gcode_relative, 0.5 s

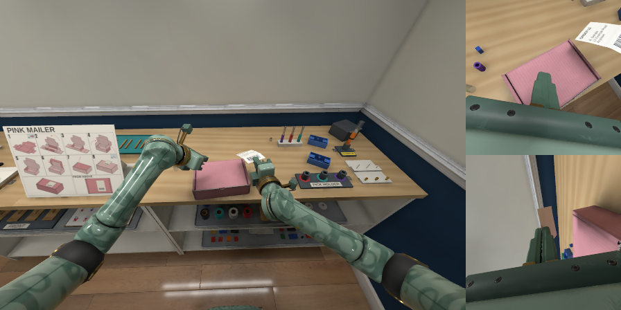R 555 -105 174, 97 13 -18, -17 -7 -98, 0. L 572 91 175, 59 -40 -70, -60 -79 -5, 0. Base. Head -2 43. Camera 145 -3 592, 73 -2 -68, -3 -100 0

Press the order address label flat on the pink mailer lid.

T1 G91 G1 X-18.6 Y112.7 Z-34.5 A0.5 B-1.7 C-14.7 S1.2
T2 G91 G1 X37.7 Y-45.3 Z-8.2 A-4.2 B28.6 C23.0 S0.0
